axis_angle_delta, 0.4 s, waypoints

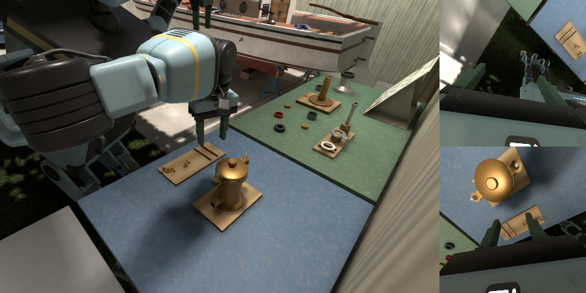R 450 -88 189, 0 0 -100, -71 -71 0, 54. L 253 350 367, 0 0 -100, 0 -100 0, 110. Base. Camera 604 -567 536, -21 77 -60, 95 30 5

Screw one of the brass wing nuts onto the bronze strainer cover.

right position: -7.6 3.8 -4.5; rotation: 0.01 0.00 1.00 35.3
left position: 0.0 0.0 0.0
base: 0.0 0.0 0.0
